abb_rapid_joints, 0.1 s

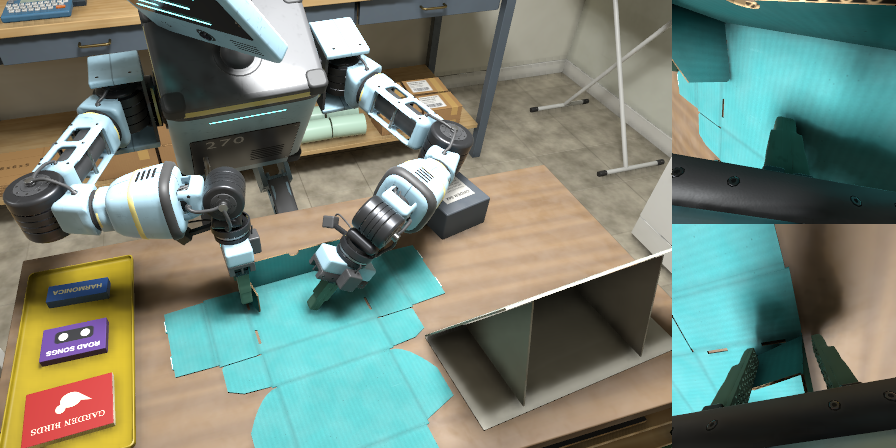R joints 125 31 -86 108 84 -93 -14, 510 -106 38, 13 0 -99, -99 -1 -13, 60. L joints 113 27 -77 86 98 -66 54, 580 17 17, 1 -58 -81, 1 81 -58, 0. Torso joints 281. Base. Camera 1186 -169 815, -68 26 -68, 34 94 1
T_ROB_R: MoveAbsJ [125.2,31.0,-85.6,108.0,84.3,-92.6,-14.1], vmax, fine, tool0;
T_ROB_R: g_MoveTo 59.7;
T_ROB_L: MoveAbsJ [112.6,27.3,-77.1,86.4,98.2,-66.5,54.0], vmax, fine, tool0;
T_ROB_L: g_MoveTo 0.0;
Set_torso [281.3];
Set_base [0.0,0.0,0.0];

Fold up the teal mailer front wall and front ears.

T_ROB_R: MoveAbsJ [124.8,26.6,-85.4,106.4,83.5,-92.7,-11.3], vmax, fine, tool0;
T_ROB_R: g_MoveTo 34.0;
T_ROB_L: MoveAbsJ [112.1,26.8,-77.6,85.9,98.1,-66.6,53.8], vmax, fine, tool0;
T_ROB_L: g_MoveTo 0.4;
Set_base [0.0,0.1,0.0];
